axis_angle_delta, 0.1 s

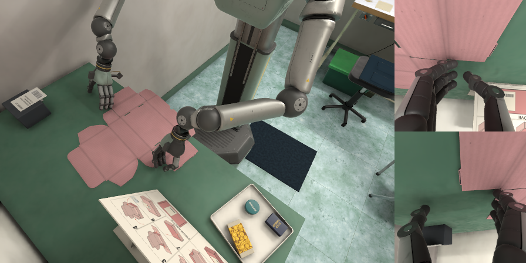R 604 -370 805, 50 -2 -87, 10 99 3, 120, tips 0 -69 145, 23 68 147, 0 68 147, -23 68 147. L 652 89 809, 50 -7 -86, 10 99 -3, 10, tips 0 15 145, 23 -14 147, 0 -13 146, -23 -13 146. Base. Camera 867 364 1577, -46 -30 -84, -63 78 7

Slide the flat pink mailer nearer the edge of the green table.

right position: -0.7 0.7 -0.2; rotation: -0.08 0.17 0.98 2.8; gripper: 12.0; thumb: 0.0 0.0 0.0; index: 0.0 -0.2 0.1; middle: 0.0 0.0 0.0; ring: 0.0 0.0 0.0
left position: -2.9 1.0 -0.5; rotation: 0.17 0.16 0.97 2.6; gripper: 1.0; thumb: 0.0 0.0 0.0; index: 0.0 -0.2 0.1; middle: 0.0 -0.1 0.0; ring: 0.0 -0.1 0.0
base: 0.0 0.0 0.0
